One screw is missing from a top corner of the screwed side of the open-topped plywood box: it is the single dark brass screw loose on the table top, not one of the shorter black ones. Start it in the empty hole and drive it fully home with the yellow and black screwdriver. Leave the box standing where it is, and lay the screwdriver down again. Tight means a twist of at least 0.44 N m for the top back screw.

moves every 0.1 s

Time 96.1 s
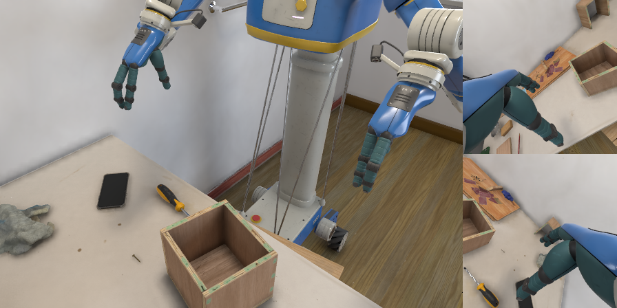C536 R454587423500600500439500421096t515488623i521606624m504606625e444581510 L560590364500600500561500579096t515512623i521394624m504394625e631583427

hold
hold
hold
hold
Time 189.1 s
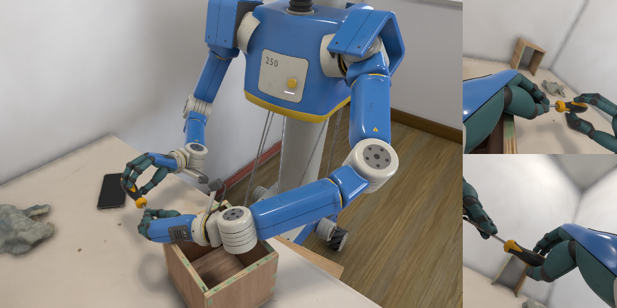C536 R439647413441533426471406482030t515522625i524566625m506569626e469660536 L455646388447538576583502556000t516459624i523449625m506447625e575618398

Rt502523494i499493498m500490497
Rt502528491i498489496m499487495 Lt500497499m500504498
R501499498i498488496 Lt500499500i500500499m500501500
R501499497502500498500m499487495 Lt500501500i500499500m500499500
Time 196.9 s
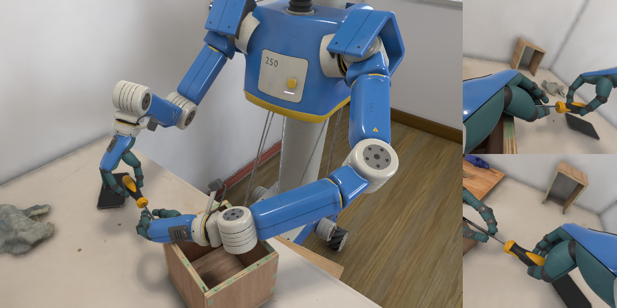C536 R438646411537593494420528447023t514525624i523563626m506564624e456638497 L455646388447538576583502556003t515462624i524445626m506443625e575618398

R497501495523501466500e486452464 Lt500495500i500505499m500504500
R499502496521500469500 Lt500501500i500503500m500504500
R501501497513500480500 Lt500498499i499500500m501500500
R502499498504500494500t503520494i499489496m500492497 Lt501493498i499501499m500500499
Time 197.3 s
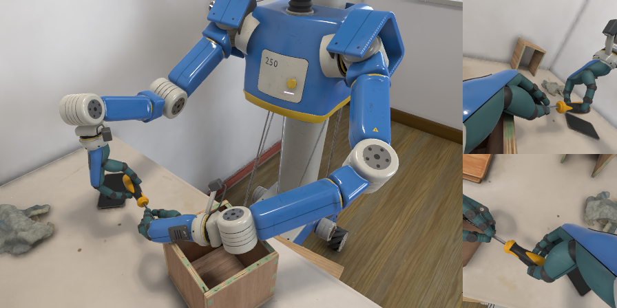C536 R438646411570569517441570461023t515525624i523563626m506564624e452621485 L455646388447538576583502556000t515462625i524449625m506447625e575618398

R503498499492500511500t501507499i500496499m500497499 Lt501490498i499502499m500501499
R504497499484500524500t500499500i500501500m500501500 Lt501491497
R505497501478500531500t500497500i500503500m500503500
R506497502476499534500t500495500i499505500m500505500
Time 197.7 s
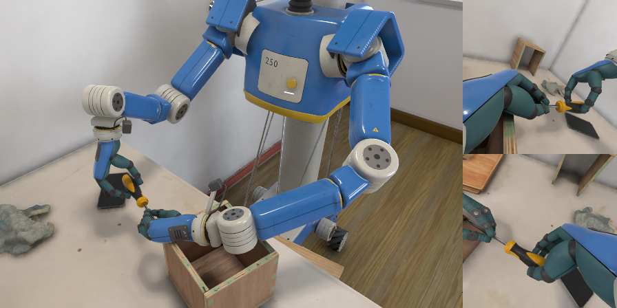C536 R438645411549587502425543450028t514523624i524565626m506567625e453632493 L455646388448538576583502556000t515460624i523448625m506446625e575618398

R506499503476499535500t501490499i500514499m500512500 Lt500494498
R506499504476500534500t501494500m500513500 Lm500503498
R505501505476500534500i500507500m500507500
R505502505475500534500t500501500i500501500m500500501
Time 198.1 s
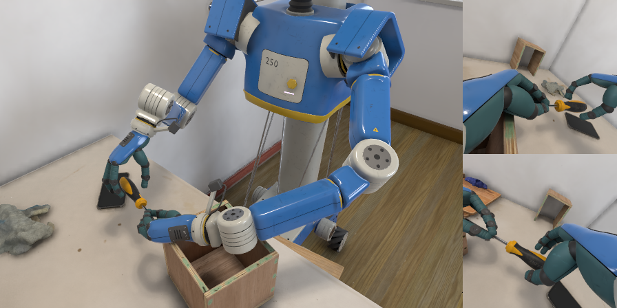C536 R438645411502595469418484444048t515516624i524578625m506579625e456647511 L455646388448538576583502556000t516458624i523450625m507445625e575618398

R504503505476500533500t500501500
R503504504477500532500
R503504504480500530500e516516536
R502504503482500526500e515512528
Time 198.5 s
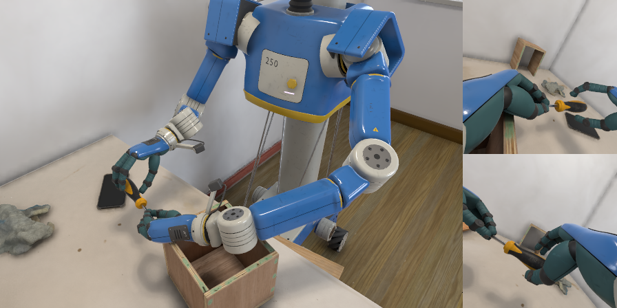C536 R439645412463572442438434458046t515516624i524577625m506577626e463656529 L455646388448538576583502556000t516458624i523450625m507445625e575618398

R501505502484500523500e516510520
R500506501485500521500e516509513
R500505500486500520500e511506508
R501505500488500518500e504502503
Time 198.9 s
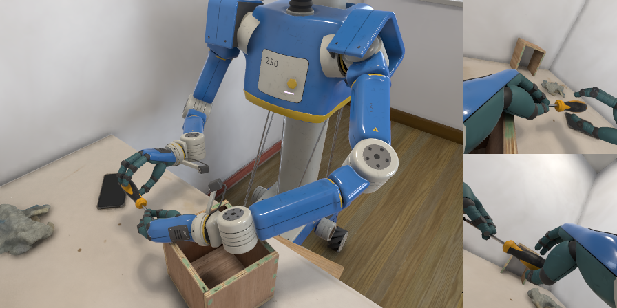C536 R438646412445544429462411475045t515517624i524577625m506577626e469660536 L455646388448538576583502556000t516458624i523450625m507445625e575618398

R501503500492500512500e500500501
hold
hold
hold
hold
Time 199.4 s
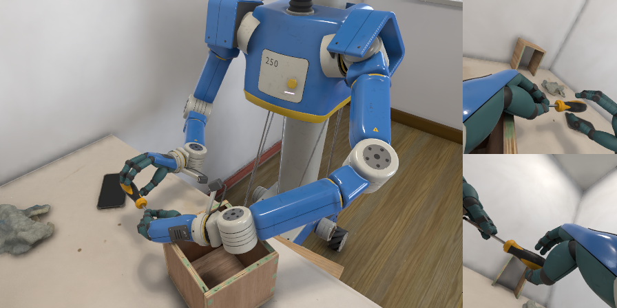C536 R439646412441532426471406481045t515517624i524577625m506577626e469660536 L455646388448538576583502556000t516458624i523450625m507445625e575618398

R500500499t500504500i500496500m501495499
Rm501494499 Lt499496499m499504498
R500500499t500504500i500496500m500495500
Rt500504500i500496500m500495500
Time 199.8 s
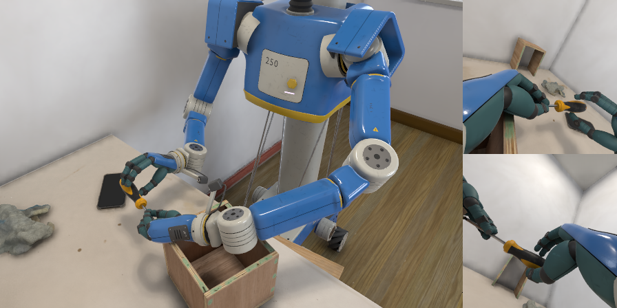C536 R439646412441533426471406481037t515520624i524573625m507571625e469660536 L455646388448538576583502556000t515458624i523450625m506445625e575618398

Ri500496500m500495500
Rt500504500i500496500m500495500 Li501500500m500505498
Rt500499500i500496500m500495500
Ri500496500m499500500
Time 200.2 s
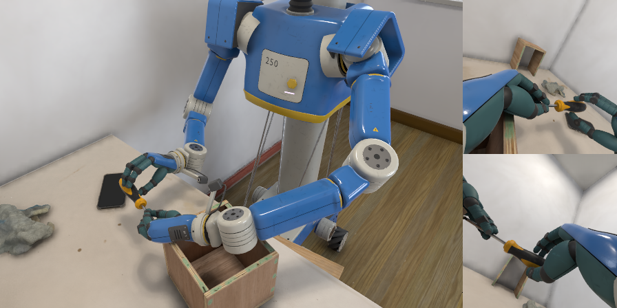C536 R439646412441533426471406481031t515521624i524568625m507566626e469660536 L455646388447538576583502556000t515458624i524449625m506446625e575618398

Ri500496500m500501500
Ri500496500
Ri500496500
Ri500496500
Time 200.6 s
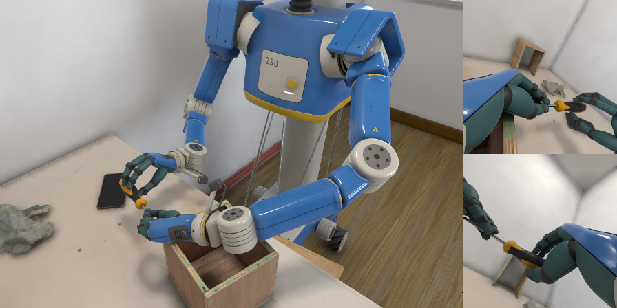C536 R439646412441533426471406482030t515520624i524564625m507568626e469660536 L455646388447538576583502556000t515458624i524449625m506446625e575618398

Rt501510498i500497499m500495498
Rt501517497i499495498m500492497
Rt501513498i499496498m500495498
Rt501514497i499494498m499494498 Lt500497499m500503498
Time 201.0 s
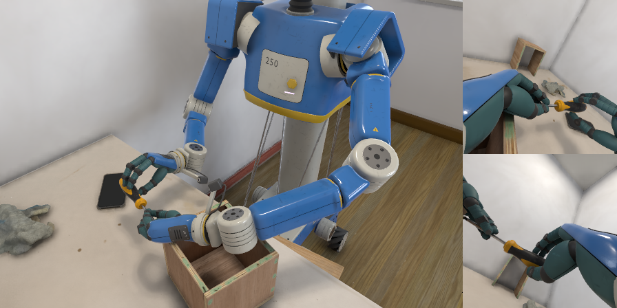C536 R439646412441533426471406481027t515523624i524564625m507566625e469660536 L455646388447538576583502556000t515458624i524449625m506446625e575618398

R501499498500500499500t501516497i499492498m499493498 Lt500499500m500501500
R502499497502500497500t501517496m499492498 Lt500501500i500499500m500499500
R501497497506500492500t502519495i499490497m500490497 Lt500503500i500496500m500497500
R500496497510500486500t503521494i498489496m500489496 Lt500505500i501494500m500495500
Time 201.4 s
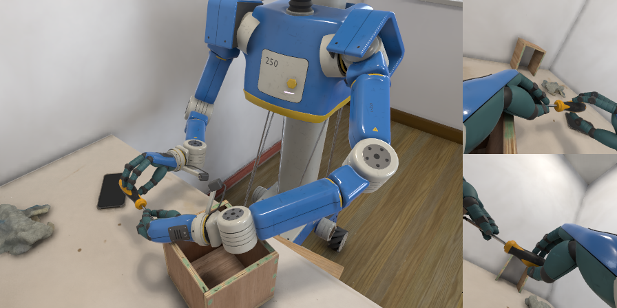C536 R439646412444541428464410477025t514524624i524563625m506565625e470660535 L455646388447538576583502556001t515460624i524447625m506443625e575618398

R500495497512500483500t503524493i498488496m500488495e501500491 Li500495500
R500494497514500481500t503526492i498488496m499488495e493496487
R499494497516500479500t504526492e486492481 Lt500502500i500498500m500501500
R498494496517500476500e484489474 Lm500501500
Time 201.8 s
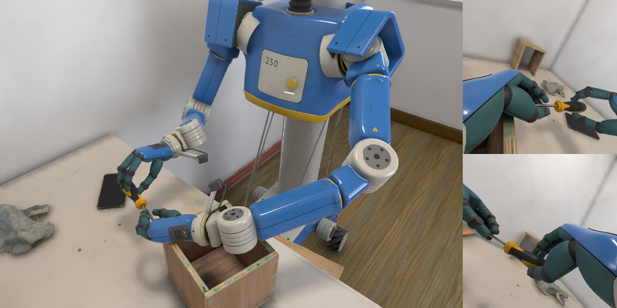C536 R438646412458568440441429461025t514523624i523562625m506565625e468659530 L455646388447538576583502556008t515464624i524443625m506441626e575618398

R498495496520500472500e483485466 Li500498501
R497494495522500468500e483480457
R496495495524500466500 Lt500501500
R496497494525500465500
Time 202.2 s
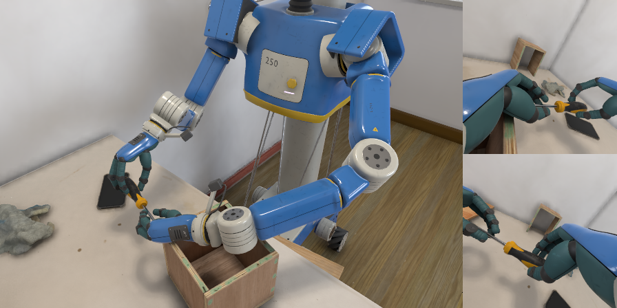C536 R438645411495594466419476446025t514523624i523562625m506565625e462652515 L455646388447538576583502556009t515465624i524441626m506441626e575618398

R496498494525500464500
R497499494524500464500e480460455 Lt500495500i500507500m500505500
R497500495524500464500e479456460
R496501495524501465500e485454461 Lt500495500i499508499m500506500
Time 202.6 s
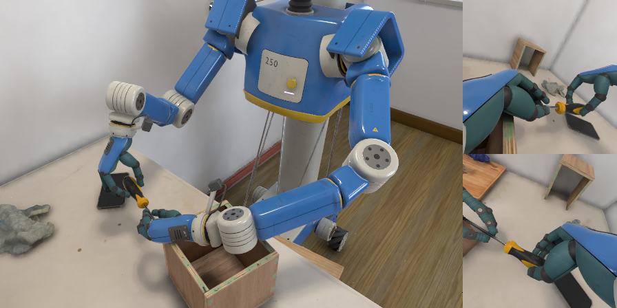C536 R438646411543590498422536448025t514523624i523562625m506565625e455637497 L455646388447538576583502556001t515462625i524447626m506445626e575618398

R497502495523501466500e488452464 Lm500505500
R498502496520501470500e488453471 Lt501496499i499503499m500501499
R499500497513501481500t506526492e492467482 Lt501493497i499502499m500501498
R501499498504500493500t504520495i499491498m500491497
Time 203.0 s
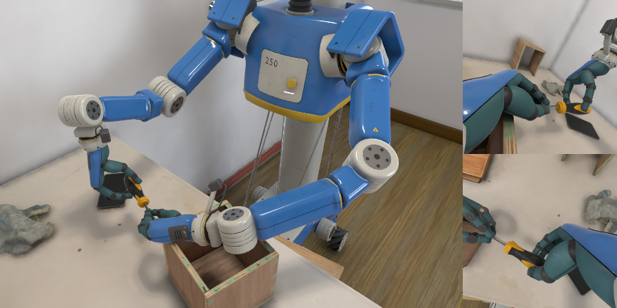C536 R438646411571569517441571462025t514524624i523562625m506565625e451620485 L455646388447538576583502556000t516461624i523450625m506447625e575618398

R503498499493500510500t501507499i500497499m500497499 Lt500492498i500504499m500503499
R504497500484500524500t500499500i500501500m500501500 Lt499492498
R505496501478500532500t500497500i500503500m500503500
R505497502476499534500t500495500i500505500m500505500 Li499501500
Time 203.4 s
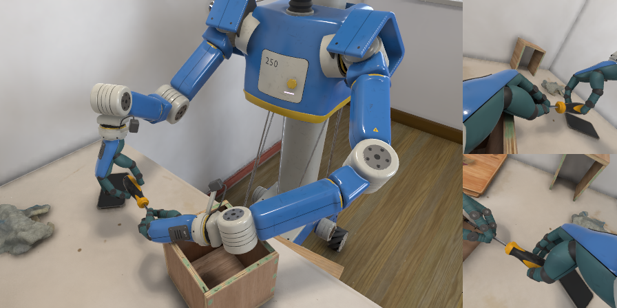C536 R438645410544590498423537448030t513521624i523565625m506568625e452631493 L455646388448538576583502556000t515460624i524453624m507447625e575618398

R505499503476499535500t501491500i500513500m500511500
R505500504476499535500t501495500i500512500m500509500
R505500505476500534500t501498500i500507500m500505500
R505502505475500534500t501501500
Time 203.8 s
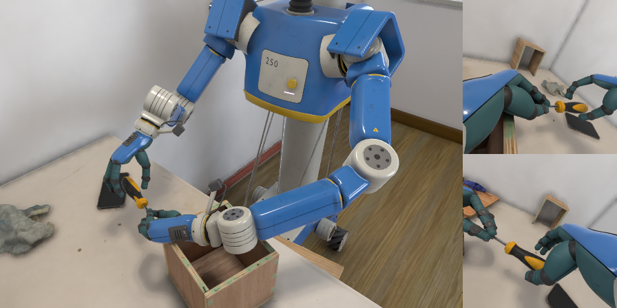C536 R438645411497594466419477445046t514515624i524577625m506577625e454646511 L455646388448538576583502556000t514459624i523452625m507446626e575618398

R504503505476500534500
R504504505477500533500
R503504504479500530500e515517536
R502505503481500526500e515513528
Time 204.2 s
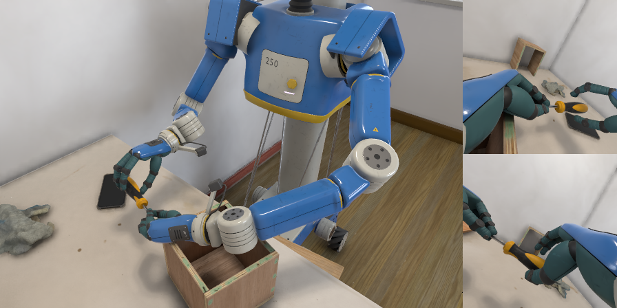C536 R439645412460569440441430460046t515516624i524577625m506577625e460655529 L455646388448538576583502556000t514459624i523452625m507446626e575618398

R500505502484500523500e514510520
R500505501485500521500e514508513
R500505500486500520500e509505507
R501504500488500518500
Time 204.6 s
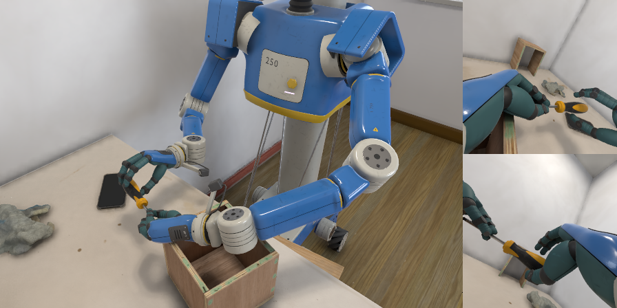C536 R439646412444540428465409477046t515516624i524577625m506577625e465658535 L455646388447538576583502556000t514459624i523452625m507446626e575618398

R501502500492500512500 Lt502495498i500502499
hold
hold
hold
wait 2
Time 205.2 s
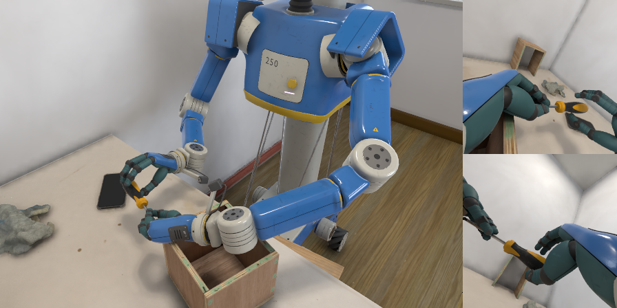C536 R439646412441532426471406482046t515516624i524577625m506577625e465658535 L455646388447538576583502556000t515460624i524452625m507447626e575618398

R500501501500501500500t500505500i500495500m500495500
R502501502500503499500t501506500i500498500m500498500
Rt500505500i500496500m500496500
R501500500t500504500i500495500m500495500
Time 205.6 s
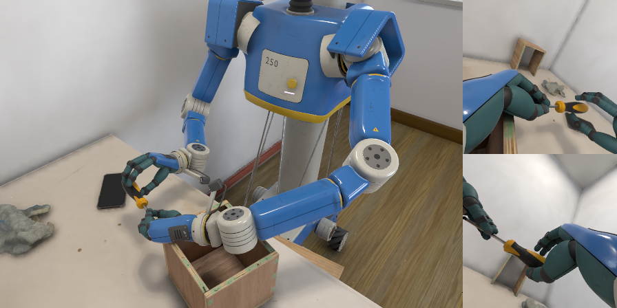C536 R439646413439533428470406482036t515522624i524573625m506573625e467659535 L455646388447538576583502556000t515460624i524452625m507447626e575618398

Rt500504500
Rt500504500i500495500m500495500
Rt500504500i500495500m500495500
Rt500505500i500495500m500495500
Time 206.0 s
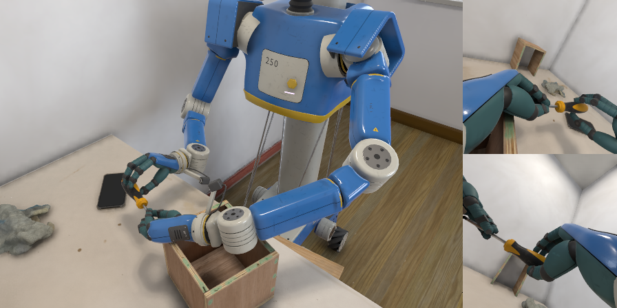C536 R439647413439533428470406482027t515525625i524567625m506567625e467659535 L455646388447538576583502556000t515460624i524452625m507447626e575618398

Rt500499500i500495500m500501500 Lm499505498
Rt501510498i500497499m500496499
Rt502520494i499493497m500492496
Rt502528490i498489496m500488495 Lt501496499m500503498
R501499498t502526491 Lt500499500i500501500m501500500
R501499497502500498500i498487496m499487495 Lt500501500i500499500m500498500
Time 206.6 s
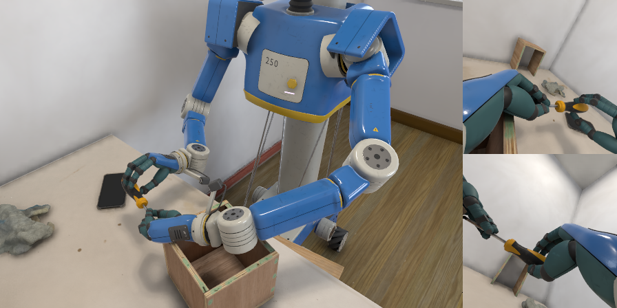C536 R439647412439533428470406482024t515527624i523566625m506567625e467659535 L455646388448538576583502556000t515460624i524452625m506448625e575618398

R500497497506500491500 Lt500503500i500496500m500496500
R499495497510499485500 Lt500505500i500496499m500494500
R499494497513499482500e499499492 Lt500503500i502489501m500494500
R499494497514499480500e492495487 Lt500502500i501487501
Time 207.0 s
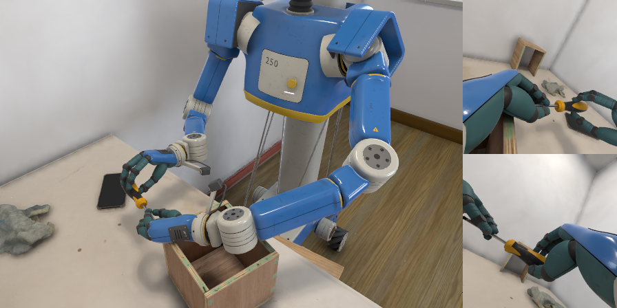C536 R439646412447551433455416471024t514527624i523565625m506567625e468659533 L455646388447538576583502556004t515464624i524448625m506442625e575618398

R498494496516499478500e487492481 Lt500501500i500491500m500499500
R497495496517499476500e485489475 Li499498500
R497495495520500472500e484485467
R496496495522500469500t505526491e485480459
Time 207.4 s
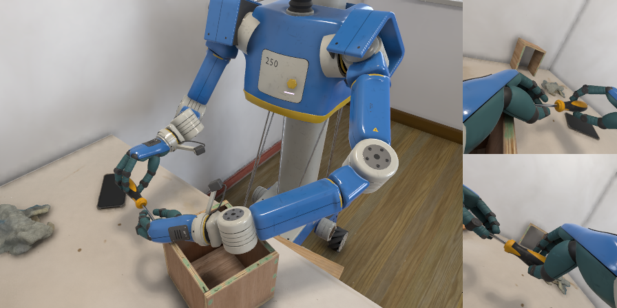C536 R438645411469580448431444455024t514527624i523565625m506566625e463655524 L455646388447538576583502556009t515465624i524440626m506440625e575618398

R496496494524500466500e486476452
R496498494524500465500e488473450
R496498495524500464500
R496499495524500464500 Lt500496500i500506500m500505500
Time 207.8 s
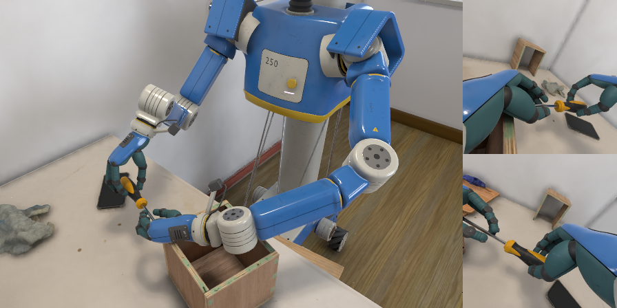C536 R438646411513597478417499445024t514527624i523565625m506566625e458645505 L455646388447538576583502556009t515465624i524441626m506440625e575618398

R497500495525500464500e488459455
R497502495525501464500e483453461 Lt500496501i500506500m500505500
R497502495523501466500e486451465 Lt500496500i500505499m500505499
R497502496520501470500 Lt500495500m500505500
